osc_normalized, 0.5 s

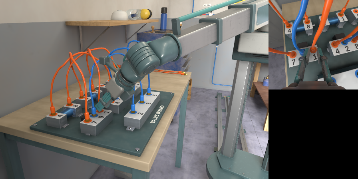R 751 -409 76, 4 -66 -75, -100 -5 0, 24. Base. Camera 1192 42 355, -76 -55 -34, -59 81 0

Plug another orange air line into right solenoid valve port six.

[-0.204, 0.617, 0.112, 0.168, 0.017, -0.003, 0.51, 0.000, 0.000, 0.000]
